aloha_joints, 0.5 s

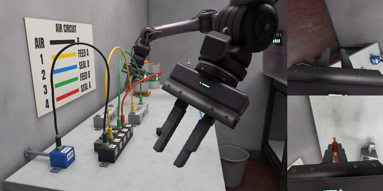R joints 88 79 -99 73 -57 5 10, 530 -575 101, 37 0 -93, -90 25 -36, 12. L joints 127 52 -128 132 -69 -21 -145, 468 232 191, 51 13 -85, 69 -65 32, 27. Torso joints 744. Base. Camera 532 527 356, -7 -96 -26, -100 8 -1
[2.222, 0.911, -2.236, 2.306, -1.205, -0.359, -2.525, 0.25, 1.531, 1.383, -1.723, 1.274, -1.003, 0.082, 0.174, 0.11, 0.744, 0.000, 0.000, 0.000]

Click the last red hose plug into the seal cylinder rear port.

[2.222, 0.910, -2.236, 2.307, -1.205, -0.360, -2.524, 0.25, 1.509, 1.225, -1.700, 1.207, -0.920, 0.346, 0.363, 0.00, 0.744, 0.000, 0.000, 0.000]
